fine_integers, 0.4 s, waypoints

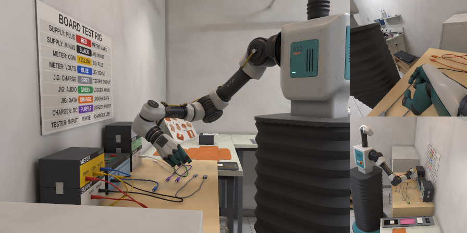R 262 -311 954, -64 31 -70, 43 90 0, 6, tips 17 32 106, 18 63 108, 7 44 74, -10 40 66, -22 39 59. Base. Camera 929 462 1198, -61 -79 -8, -79 62 -1
26155,-31088,95429,-5139,-23032,-2195,639,1727,3184,10597,1774,6269,10784,652,4377,7402,-1021,4033,6599,-2157,3870,5940,0,0,0

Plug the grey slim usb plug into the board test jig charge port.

20877,-36094,91450,-621,-25484,-195,651,1729,3177,10598,1782,6274,10761,645,4402,7358,-1027,4046,6546,-2086,3880,5933,1,3,-2
